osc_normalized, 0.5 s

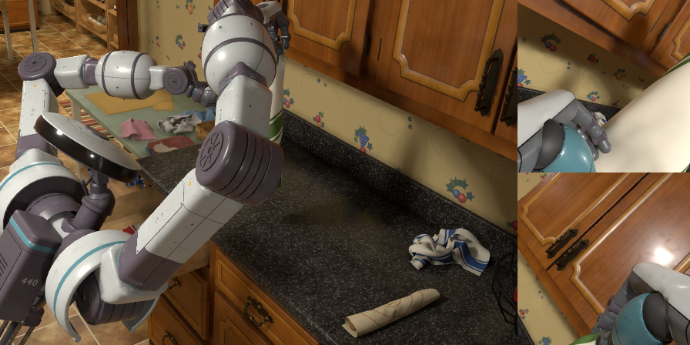R 663 -26 1518, 60 6 -80, 71 43 57, 0, tips 21 49 154, 31 61 155, 8 64 155. L 640 59 1262, -14 -87 -48, -98 18 -4, 30, tips 21 -33 153, 30 -83 155, 6 -84 155. Base. Camera -305 -1171 1957, 55 68 -47, 79 -60 6

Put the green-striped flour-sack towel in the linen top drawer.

[0.001, 0.002, 0.005, -0.013, 0.000, 0.000, 1.00, 0.000, 0.000, 0.000, 0.000, 0.000, 0.000, 0.000, 0.000, 0.000, 0.043, 0.224, 0.144, 0.000, 0.000, 0.000, 0.49, 0.000, 0.000, 0.000, 0.000, 0.000, 0.000, 0.000, 0.000, 0.000, 0.000, 0.000, 0.000]
